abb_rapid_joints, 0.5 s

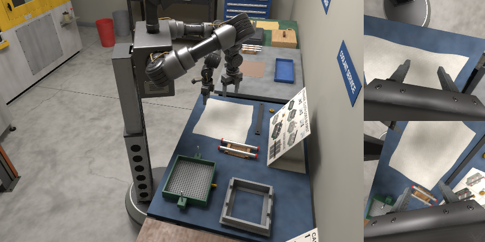R joints 118 0 -128 110 -46 15 -95, 450 -48 1108, 0 0 -100, 93 38 0, 70. L joints 84 14 -119 124 -67 -21 -8, 348 131 951, 0 0 -100, 42 91 0, 70. Torso joints 893. Base. Camera 80 -1341 1954, 6 78 -62, 100 -9 -3
T_ROB_R: MoveAbsJ [118.1,-0.2,-127.7,110.5,-46.1,14.8,-95.4], vmax, fine, tool0;
T_ROB_R: g_MoveTo 69.7;
T_ROB_L: MoveAbsJ [84.5,14.1,-118.7,124.0,-67.4,-20.7,-7.8], vmax, fine, tool0;
T_ROB_L: g_MoveTo 70.0;
Set_torso [892.7];
Set_base [0.0,0.0,0.0];

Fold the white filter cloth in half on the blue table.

T_ROB_R: MoveAbsJ [104.8,-1.3,-127.1,94.4,-51.7,11.8,-57.9], vmax, fine, tool0;
T_ROB_R: g_MoveTo 53.7;
T_ROB_L: MoveAbsJ [81.5,11.1,-119.4,121.3,-67.2,-22.8,-7.1], vmax, fine, tool0;
T_ROB_L: g_MoveTo 54.0;
